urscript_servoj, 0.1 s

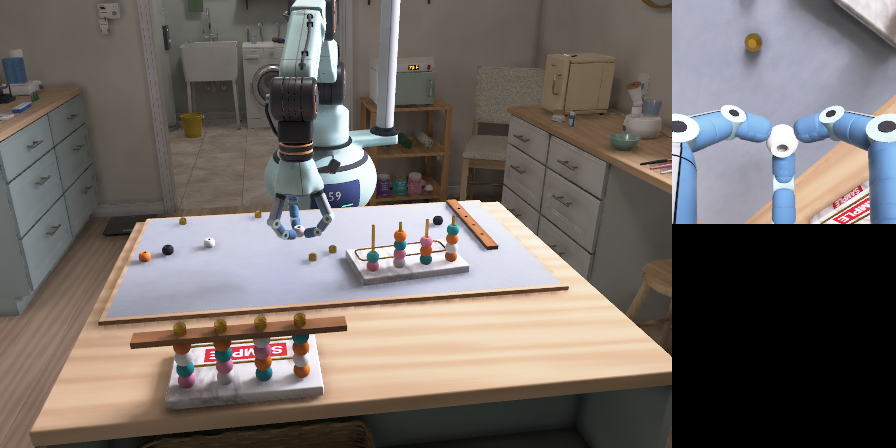R joints 21 49 62 2 64 -18, 604 -227 88, 1 -1 -100, 100 -6 1, 19, tips 0 -19 132, 15 8 132, -15 8 132. Torso joints 317. Base. Camera 1562 -448 516, -88 27 -38, 30 95 -1
servoj([0.3580, 0.8631, 1.0892, 0.0262, 1.1094, -0.3080])
rq_move(220)
set_thumb([0.000, -0.019, 0.132])
set_index([0.015, 0.008, 0.132])
set_middle([-0.015, 0.008, 0.132])
set_torso([0.317])
set_base([0.000, 0.000, 0.0000])

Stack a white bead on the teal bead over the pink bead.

servoj([0.3206, 0.8350, 1.0221, 0.0216, 1.2073, -0.2675])
rq_move(247)
set_thumb([0.000, -0.018, 0.131])
set_index([0.013, 0.007, 0.131])
set_middle([-0.013, 0.007, 0.131])
